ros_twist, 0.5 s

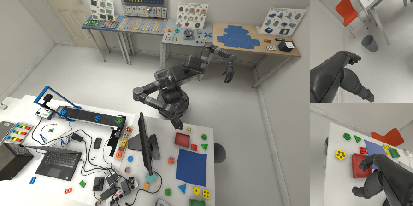R 535 -300 128, 0 0 -100, 92 39 0, 55, tips 15 12 124, 24 81 125, 6 82 126, -10 40 66, -21 39 59. L 247 472 73, 1 0 -100, -91 42 0, 96, tips 15 12 123, 21 -106 124, 4 -106 125, -13 -107 122, -28 -104 102. Base. Camera 769 -576 1163, -44 15 -88, 39 92 -3

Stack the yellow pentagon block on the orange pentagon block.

right_twist: {linear: {x: 0.074, y: 0.139, z: -0.073}, angular: {x: 0.00, y: -0.01, z: -0.06}}
right_gripper: {position: 0.065}
right_thumb: {thumb_x: 0.000, thumb_y: -0.005, thumb_z: 0.000}
right_index: {index_x: 0.000, index_y: 0.006, index_z: 0.000}
right_middle: {middle_x: 0.000, middle_y: 0.005, middle_z: 0.000}
right_ring: {ring_x: 0.000, ring_y: 0.000, ring_z: 0.000}
right_little: {little_x: 0.000, little_y: 0.000, little_z: 0.000}
left_twist: {linear: {x: 0.001, y: 0.001, z: -0.001}, angular: {x: 0.00, y: 0.00, z: 0.00}}
left_gripper: {position: 0.096}
left_thumb: {thumb_x: 0.000, thumb_y: 0.000, thumb_z: 0.000}
left_index: {index_x: 0.000, index_y: 0.000, index_z: 0.000}
left_middle: {middle_x: 0.000, middle_y: 0.000, middle_z: 0.000}
left_ring: {ring_x: 0.000, ring_y: 0.000, ring_z: 0.000}
left_little: {little_x: 0.000, little_y: 0.000, little_z: 0.000}
cmd_vel: {linear: {x: 0.000, y: 0.000}, angular: {z: 0.000}}
